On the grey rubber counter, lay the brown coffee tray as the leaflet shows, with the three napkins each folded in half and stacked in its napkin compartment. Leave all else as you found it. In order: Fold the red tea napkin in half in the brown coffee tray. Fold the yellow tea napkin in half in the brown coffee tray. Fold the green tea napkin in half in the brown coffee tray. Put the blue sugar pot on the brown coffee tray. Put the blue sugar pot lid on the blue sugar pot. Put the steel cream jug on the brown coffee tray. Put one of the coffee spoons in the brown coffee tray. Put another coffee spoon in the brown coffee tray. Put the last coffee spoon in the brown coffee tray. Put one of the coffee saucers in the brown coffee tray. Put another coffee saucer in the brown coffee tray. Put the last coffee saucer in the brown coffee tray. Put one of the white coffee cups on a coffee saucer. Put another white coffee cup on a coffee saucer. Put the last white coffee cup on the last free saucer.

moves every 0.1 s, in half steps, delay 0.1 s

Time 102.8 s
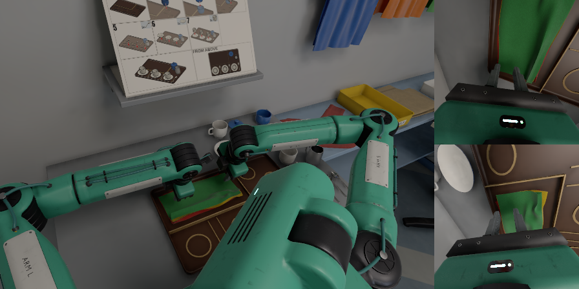C541 R519679418484594529544534417030e619617410 L479680396483594529544534417030e407629337

R505518487 L504518489
R511510477 L509510477
R514504470 L514504470
R515500468e509498496 L515500468
R515498468e505494495 L515500468
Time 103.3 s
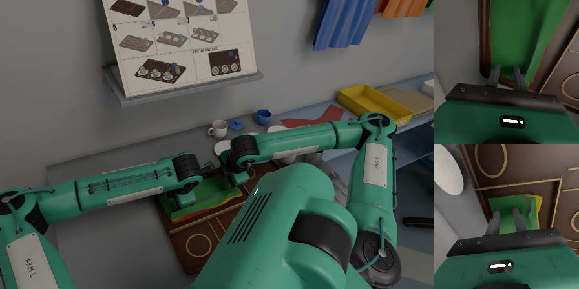C541 R521684414484594530544534417030e620620410 L481685393483594530544534417030e407632337

R513496468 L515498468
R514496470 L514498470
R514496472 L514496472
R513494475 L511496475
R510492479 L509492477e502492502
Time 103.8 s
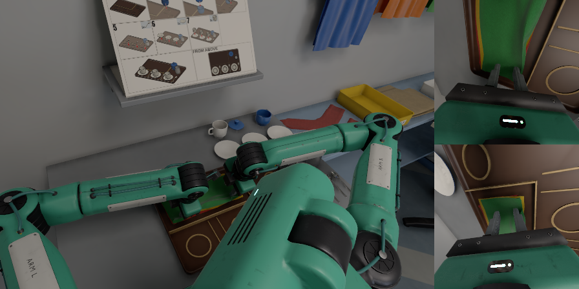C541 R525684407484594530544534417030e623619408 L485685385483594530544534417030e407633337

R506482482 L508482482
R505470485 L507470484
R502458491502500500500 L502458491502500500500
R498450500 L498450500
R492436510502500502500 L492436510502500502500
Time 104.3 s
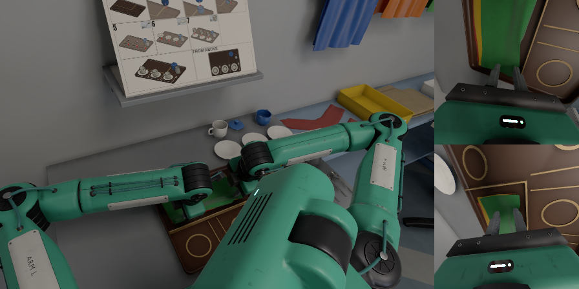C541 R527679403484594530544534417030e625617407 L487679382483594530544535417030e408629338

R489426517505500503500e498464492 L489426517505500503500
R489432517 L489434517
R490448512 L490450512
R494472508 L494472508
hold
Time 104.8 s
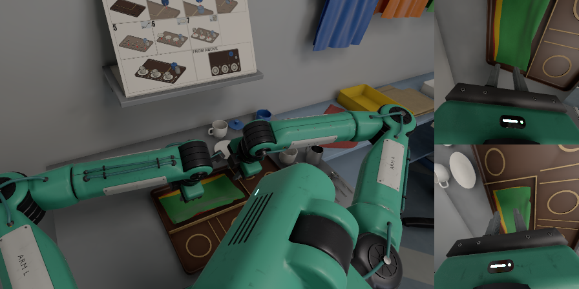C541 R525663407482593532544537418030e625610405 L485664385482593532544537418030e408620337

hold
hold
hold
R494478499504500501500 L484496485499500496500
R486456503507500503500 L469492472498502490500
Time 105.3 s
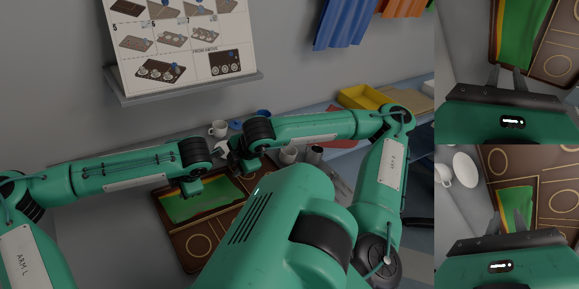C541 R524661407482593533544537418030e625609405 L484663386482593532544537418030e408619337

R477432505510500506500 L454488457498504482500
R471418509512500508500 L444484449497504478500
R468414511512500506500e475460497 L440484444495506477500
R464416512513500505500e471458498 L443486445493506477500e427524412
R462420513514500507500e467462499 L443490445493504477500e436524406
